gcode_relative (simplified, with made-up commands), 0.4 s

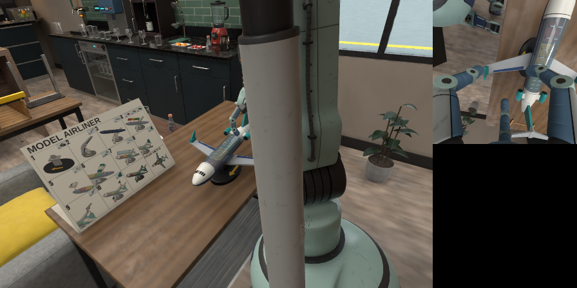R 215 -214 215, -2 0 -100, 96 -29 -2, 83, tips 0 -50 147, 43 25 146, -43 25 146. Base. Camera -139 424 631, 52 -66 -54, -80 -60 -5

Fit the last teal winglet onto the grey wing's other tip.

G91 G1 X26.9 Y19.4 Z30.8 A-0.6 B-1.3 C29.9 S83.8
